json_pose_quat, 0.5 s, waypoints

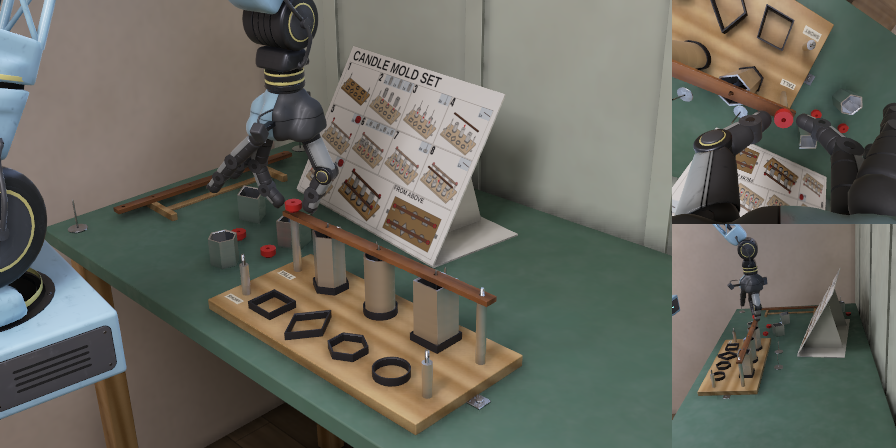R 568 148 148, 0 0 -100, -48 88 0, 34, tips 0 -30 176, 30 124 157, 0 27 178, -30 125 157. Base. Camera -111 -983 719, 50 75 -43, 82 -57 -5
{"arm": {"position": [0.568, 0.148, 0.148], "rotation": [0.000, -0.248, 0.969, 0.002], "gripper": 0.034, "thumb": [0.000, -0.030, 0.176], "index": [0.030, 0.124, 0.157], "middle": [0.000, 0.027, 0.178], "ring": [-0.030, 0.125, 0.157]}, "base": [0.000, 0.000, 0.000]}

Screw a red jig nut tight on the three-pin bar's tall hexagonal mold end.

{"arm": {"position": [0.567, 0.147, 0.147], "rotation": [0.004, -0.225, 0.974, 0.001], "gripper": 0.009, "thumb": [0.000, -0.023, 0.176], "index": [0.030, 0.124, 0.158], "middle": [0.000, 0.022, 0.178], "ring": [-0.030, 0.124, 0.156]}}
